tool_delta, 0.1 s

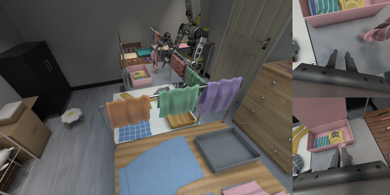R 80 509 1528, -69 70 -14, -20 1 98, 8. L 159 643 1345, -40 91 9, 23 0 97, 26. Base. Camera 1583, -4 64 77, 100 6 0

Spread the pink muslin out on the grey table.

R499498501500499500498 L500500500500500500500 B500500500
